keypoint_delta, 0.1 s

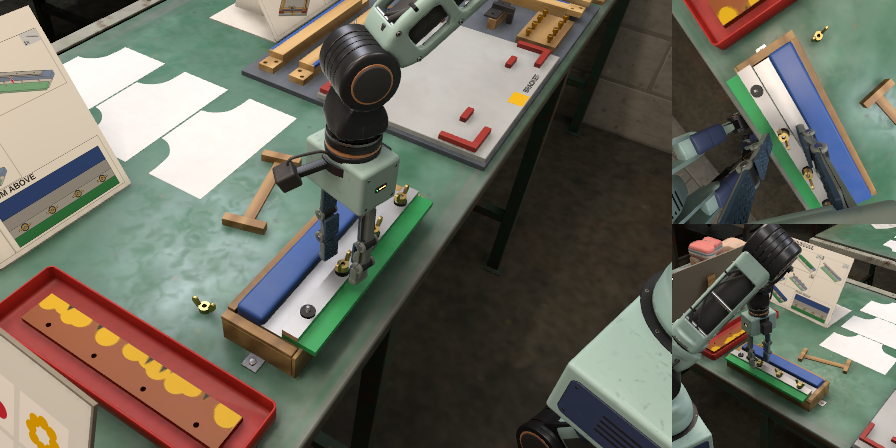R 42 606 554, 1 100 0, -68 1 73, 44. Base. Camera 1520, 4 70 71, 100 -5 0

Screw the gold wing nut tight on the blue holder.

R500500500518500527483500473 B500500500
